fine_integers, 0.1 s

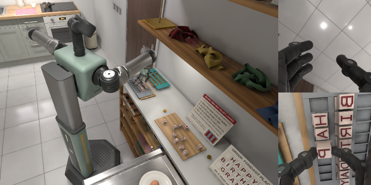R 609 -91 92, -10 -2 -100, -91 41 8, 17, tips 0 -19 144, 23 84 143, 0 16 145, -23 87 141. L 250 699 -4, -1 0 -100, -19 98 1, 40, tips 0 29 145, 23 -28 147, 0 -28 147, -23 -28 147. Base. Camera -474 -856 1104, 60 45 -66, 64 -76 6
60899,-9078,9155,16631,-25573,-617,1749,0,-1904,14373,2303,8381,14321,0,1615,14527,-2303,8724,14121,25002,69863,-446,2983,-31187,-66,3989,0,2945,14484,2303,-2814,14662,0,-2814,14661,-2303,-2814,14662,0,0,0

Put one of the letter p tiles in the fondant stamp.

61057,-8851,8172,16210,-24974,-494,252,0,189,13473,2303,8845,13943,0,-1453,12929,-2303,8833,14078,25040,69966,-537,2984,-31179,-51,3997,0,2926,14532,2303,-2737,14695,0,-2737,14695,-2303,-2737,14695,-1,-1,-2
